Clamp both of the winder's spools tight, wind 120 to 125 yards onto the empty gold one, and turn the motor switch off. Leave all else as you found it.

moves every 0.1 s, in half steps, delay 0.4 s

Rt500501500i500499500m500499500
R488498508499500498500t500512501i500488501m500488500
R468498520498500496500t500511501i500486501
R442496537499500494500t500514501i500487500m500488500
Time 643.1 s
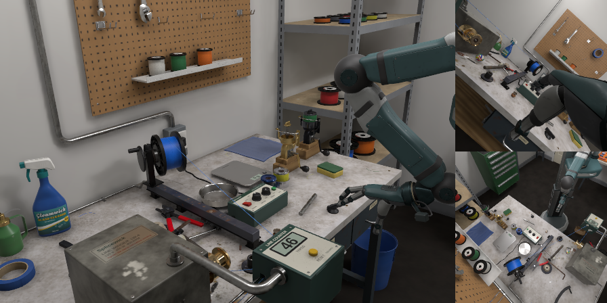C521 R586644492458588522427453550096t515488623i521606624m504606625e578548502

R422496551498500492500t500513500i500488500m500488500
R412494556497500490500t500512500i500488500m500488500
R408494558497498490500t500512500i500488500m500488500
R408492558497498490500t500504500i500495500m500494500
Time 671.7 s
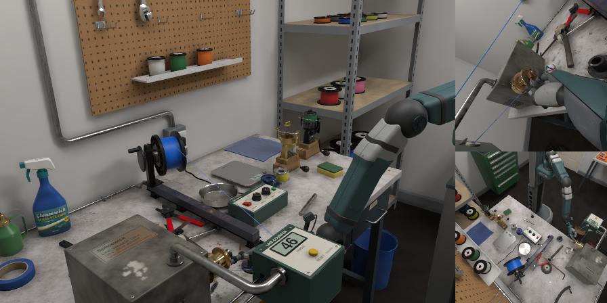C521 R510654450441496419423533554000t533578594i527610621m505540564e609575492

hold
Ri503496501
Ri503496501
hold
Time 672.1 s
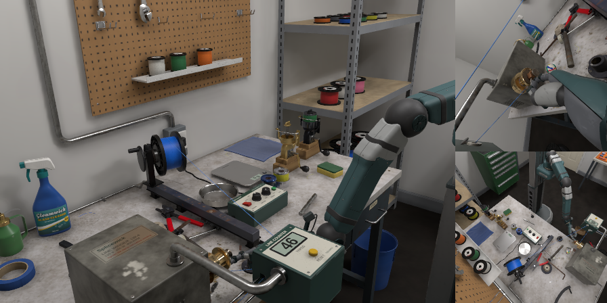C521 R510654450441496419423533554000t533578594i528609622m505540564e609574491

hold
Ri502496502
hold
R503508499i502497501
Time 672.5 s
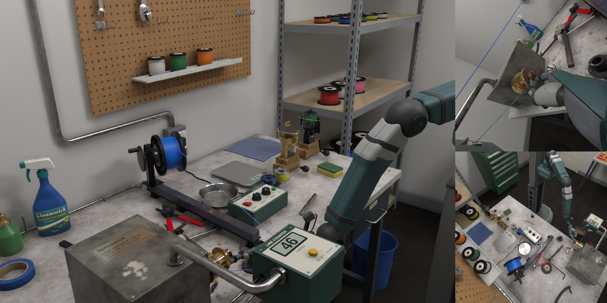C521 R510654450441496419423533554000t533578594i529609621m505540564e609574491

R503528497
R503546497i501499500
R501554496i500501500
R501542498i499502499
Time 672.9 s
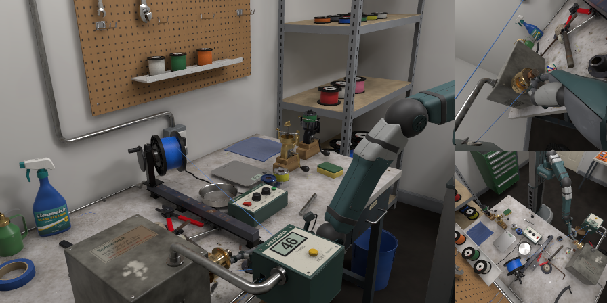C521 R510654450441496419423533554000t533578594i529608622m505540564e609574491

R502522501i498503499
R499462502i498503499
R495382502
R494328504
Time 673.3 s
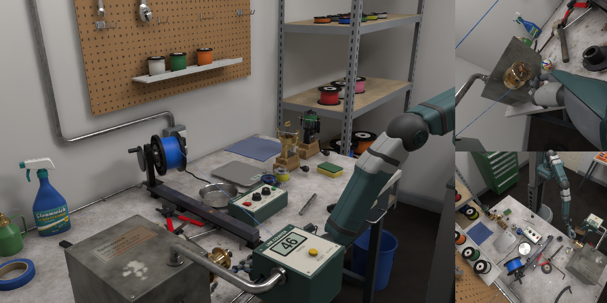C521 R511663449442496419422533554000t533578594i531607622m505540564e611584492

R507368514500502500500
R516424524
R520490521
R506500507
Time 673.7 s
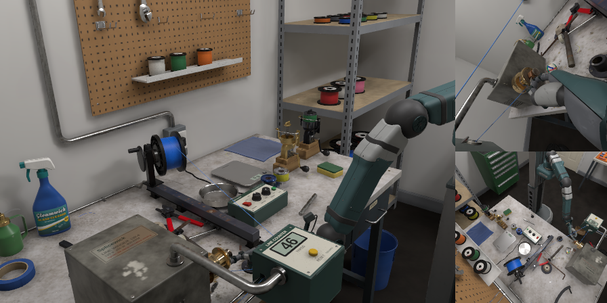C521 R511650450442497419423533554000t533578594i523611621m505540564e609575491

R502500501500500500500
hold
R502500501
R513506510502500501500
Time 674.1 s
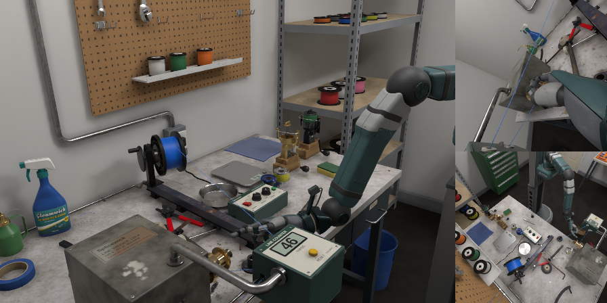C521 R513637454440496420423533555000t533578594i529610621m505540564e608555492

R532510523504502501500
R559504526518498503500
R579492517535494505500
R590478502545488505500
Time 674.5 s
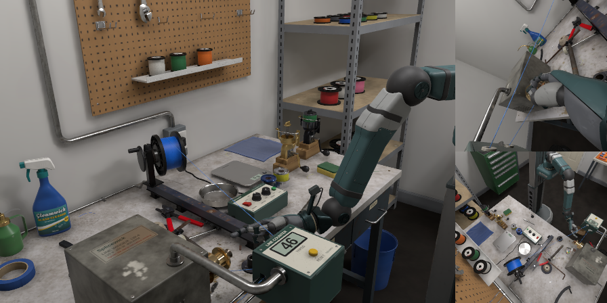C521 R514637454440496420423533555000t533578594i529610621m505540564e608555492

R591466489549484507500
R587454481552482506500
R582444477550480505500
R575432468549476502500
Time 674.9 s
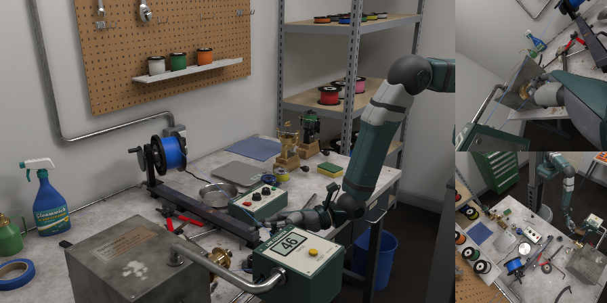C521 R527637459442509419421521558000t533578594i529610621m505540564e608548493

R566422460549474502500
R553424448548472500500
R542432439547470495500
R529442432546468493500
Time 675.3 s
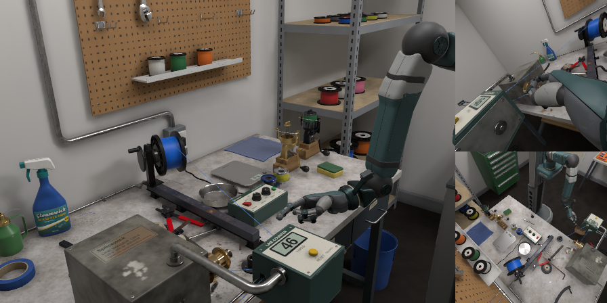C521 R545628456452537420414498551000t533578594i529610621m505540564e614530492

R520450428546468493500
R512458423543466494500
R506466421542466493500
R495488421538468491500
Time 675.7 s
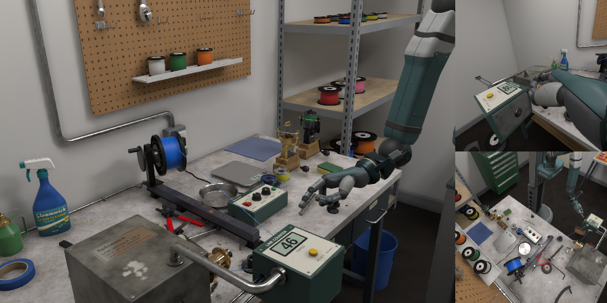C521 R555614446468563430406485529000t533578594i529610621m505540564e628508491

R486514423533472492500
R482534443521480496500
R483540467
R489528489
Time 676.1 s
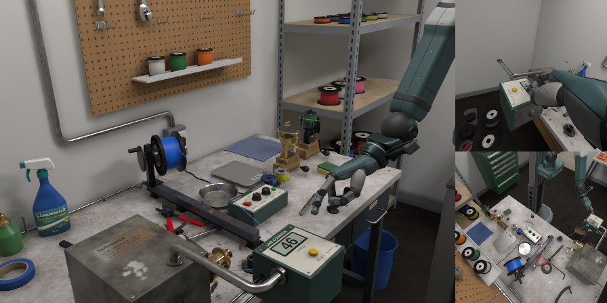C521 R558607429489586450401486497000t533578594i529610621m505540564e638499488

R496512499500500500500
hold
hold
R500510500
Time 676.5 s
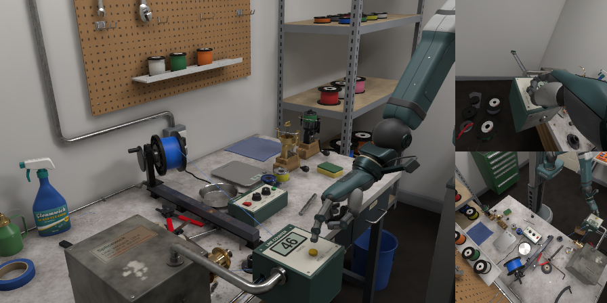C521 R555614421495591458401489487000t533578594i529610621m505540564e635505483

R500520500
R500526500
R500522500
R500514500
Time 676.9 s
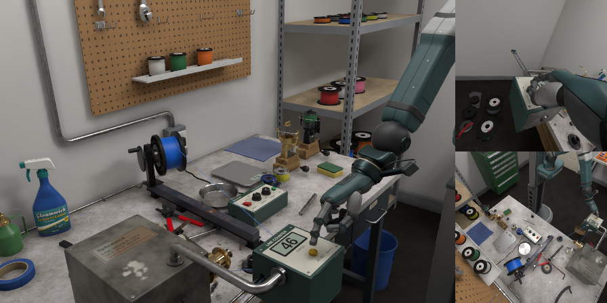C521 R554615421495591458401489487000t533578594i529610621m505540564e634506483

R500504500
R500484500
R500464500
R500446500
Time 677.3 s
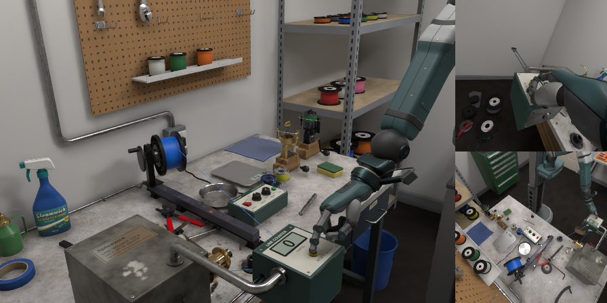C521 R555619421495591458401489487000t533578594i529610621m505540564e632509482

R500438500
R500458500
hold
hold
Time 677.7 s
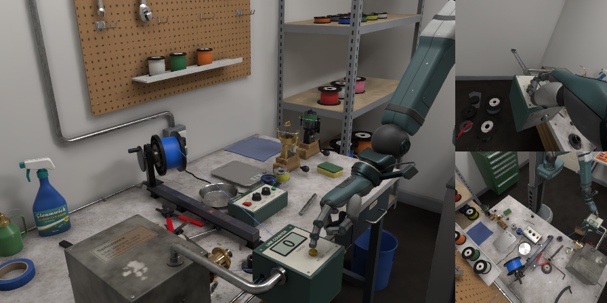C521 R554615421495591458401489487000t533578594i529610621m505540564e633507482

hold
hold
Rt499494508i499499501m500499504
Rt497473524i496498502m500499522
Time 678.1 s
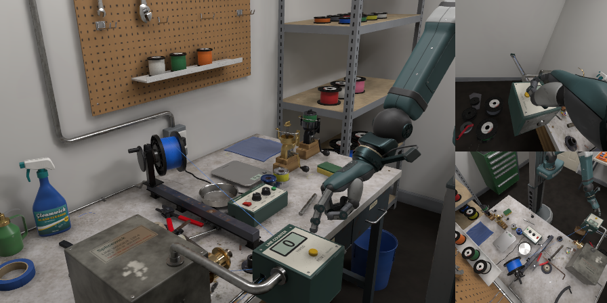C521 R554608421495591458401489487000t533578594i529610621m505540564e637502485

R500500500t490436532i494497503m499526553
Rt487425522i494496502m499559555
Rt486438506m499558536
Rt490464496m500539509
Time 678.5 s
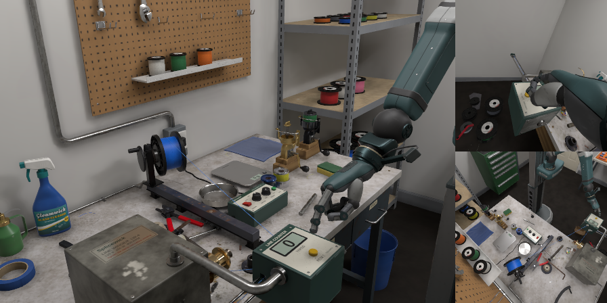C521 R554608421495591458401489487000t533575598i528610622m505539567e637503485

Rm500520499
Rm500511499
hold
hold
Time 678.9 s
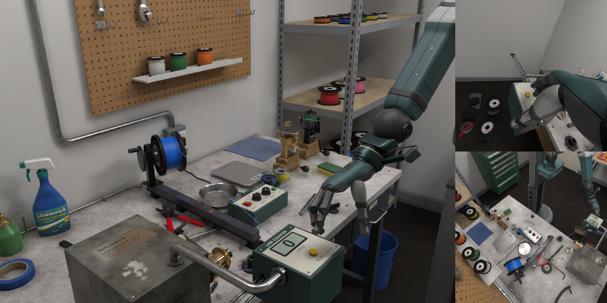C521 R554608421495591458401489487085t519498626i521603625m504592626e637502485

hold
R505494526500500506500t500510501i500497500m500494500
R511490554499502514500t500516501i500490500m500488500
R518490583498504521500t500515501m500488500
R523496600500506522500t500512500i500494499m500488500
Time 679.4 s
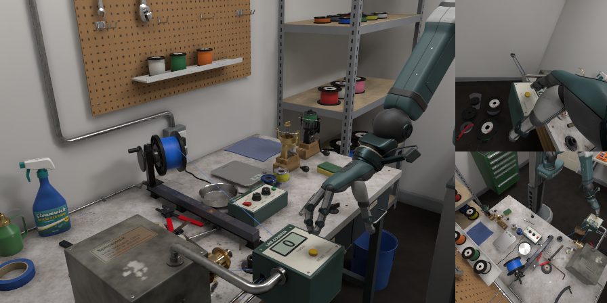C521 R554608421495591458401489487096t515488623i521602625m504606625e637502485

R524502607503508520500t500513500i500493499m500488500
R526508607504508517500t500506500i500490500m500488500
R526514607507510514500t500505500i500490500m500490500
R524520607509510510500t500503500i500496500m500495500
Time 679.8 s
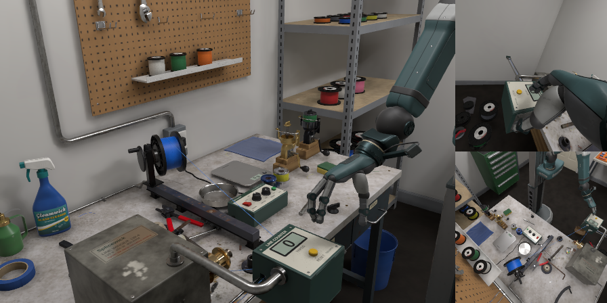C521 R556606431487589457403480488077t515502624i521592626m504596625e639499489

R522526606509512506500t500499500i500500499m499500500
R522530606509514504500t500506499i500496499m500498499
R525534605510514502500t500501500i500497500m500499500
R526534603509516499500t500509499i500494500m500496500
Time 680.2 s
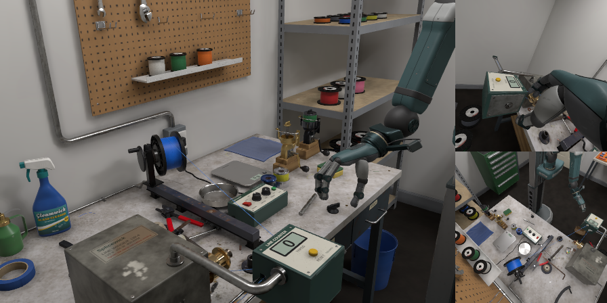C521 R561608454472588461406467493056t515512624i521583626m504582625e640494497

R523536604509516499500t500499500i500500501m500500501
R523536604510516497500i500501500
R523536604510518497500m500501500
R523536604510518497500
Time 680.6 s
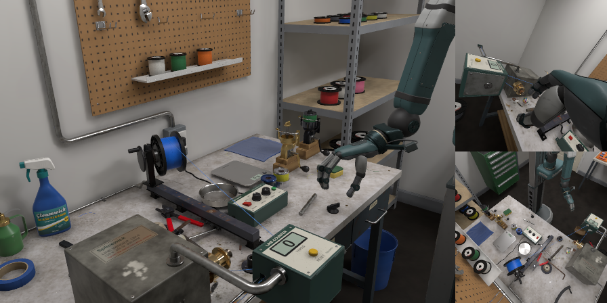C521 R566613476466589469407464500049t515516624i521579625m504579625e637494504

R523536604510520497500
R524536607510520496500
R525536605510520496500
R525536605510520497500
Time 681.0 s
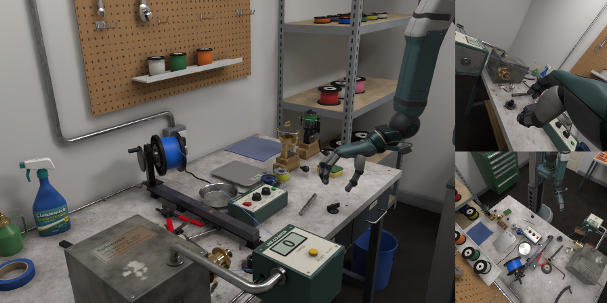C521 R571621498464591479407465509048t515516624i521579625m504579626e632497512

R527534604510522497500
R529534604509522495500
R532534603509522493500
R534534602509520493500
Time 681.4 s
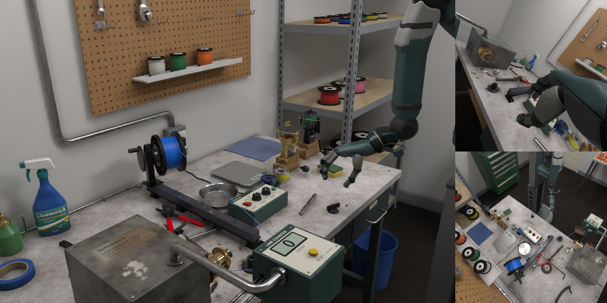C521 R576629519464593490408466520049t515515624i521579625m504579625e627502522

R540534600509520493500
R541538596509520493500
R527556582506516490500
R511572565501512486500
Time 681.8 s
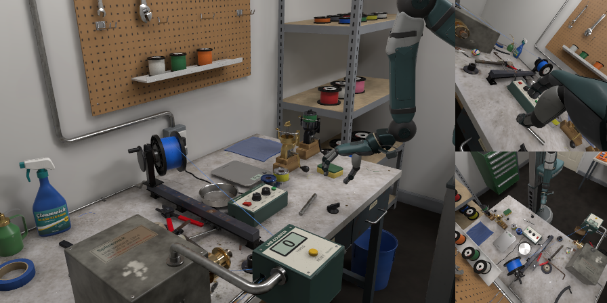C521 R582636541466594501411468532049t515515624i521579625m504579625e624508535

R496568543499506487500
R488552523497502490500
R492528510
hold
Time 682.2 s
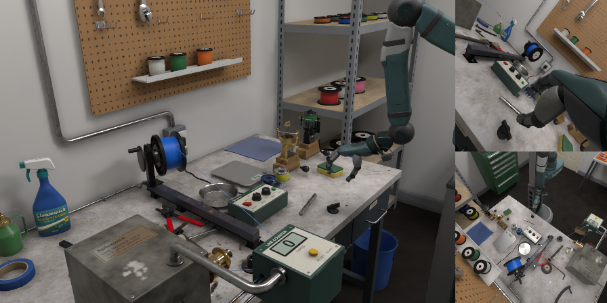C521 R590645560473596511414471542049t515515624i521579625m504579625e623516549

hold
hold
R500520500499500497500
R500540500496500494500
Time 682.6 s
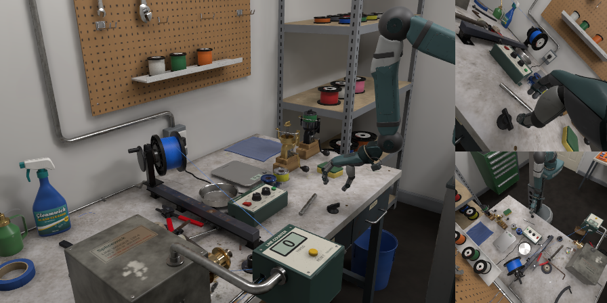C521 R588657566480597510414477545049t515515624i521579625m504579625e620524554

R497558501495500491500
R497564501497500492500
R500560500498500495500
R503550499499500497500
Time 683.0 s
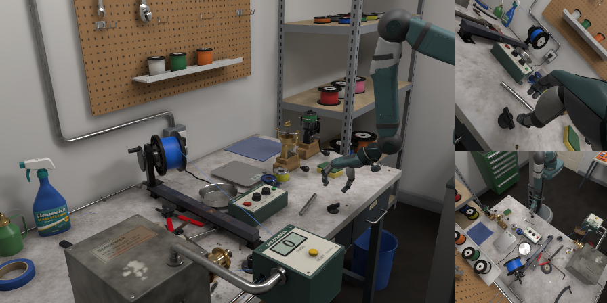C521 R589660566481598509413479545049t515515624i521579625m504579625e620525554

R503540499
R500532500
R500518500
R500506500
